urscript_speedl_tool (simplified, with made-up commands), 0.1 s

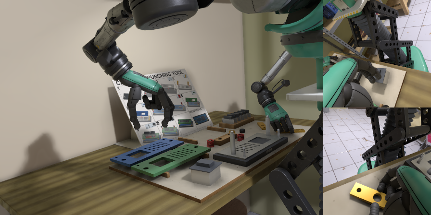R 483 369 1181, 42 91 -4, -11 0 -99, 11, tips 18 28 107, 18 65 108, 6 43 67, -10 40 59, -21 39 54. L -43 174 741, 0 100 0, -100 0 -7, 52, tips 15 -13 124, 24 -81 126, 6 -81 125, -10 -40 66, -21 -39 59. Base. Camera 1178, -2 18 98, 100 9 0

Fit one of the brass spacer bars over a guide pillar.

right: speedl(in_tool([0.026, 0.014, -0.089, -0.03, 0.00, 0.08]), a=5)
right: rq_move(255)
right: set_thumb([0.000, 0.000, 0.000])
right: set_index([0.000, 0.000, 0.000])
right: set_middle([0.000, 0.000, 0.000])
right: set_ring([0.000, 0.000, 0.000])
right: set_little([0.000, 0.000, 0.000])
left: speedl(in_tool([0.000, 0.000, 0.000, 0.00, 0.00, 0.00]), a=5)
left: rq_move(115)
left: set_thumb([0.000, 0.000, 0.000])
left: set_index([0.000, 0.000, 0.000])
left: set_middle([0.000, 0.000, 0.000])
left: set_ring([0.000, 0.000, 0.000])
left: set_little([0.000, 0.000, 0.000])
set_base([0.000, 0.000, 0.00])
